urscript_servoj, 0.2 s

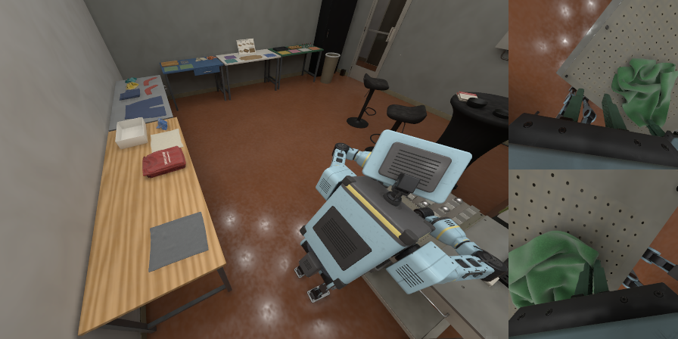R joints 102 25 -100 99 -102 77 -52, 460 -79 35, 0 1 -100, -78 -62 0, 5. L joints 105 47 -84 116 85 -93 99, 441 200 152, 0 0 -100, 51 -86 0, 34. Torso joints 442. Base. Camera -663 -175 1187, 28 63 -72, 91 -41 0
servoj([1.7794, 0.4292, -1.7398, 1.7226, -1.7724, 1.3518, -0.9114]) # right
rq_move(244) # right
servoj([1.8298, 0.8211, -1.4598, 2.0216, 1.4903, -1.6171, 1.7295]) # left
rq_move(175) # left
set_torso([0.442])
set_base([0.000, 0.000, 0.0000])

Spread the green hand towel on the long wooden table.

servoj([1.7850, 0.5055, -1.7440, 1.7989, -1.7778, 1.3544, -0.9112]) # right
rq_move(255) # right
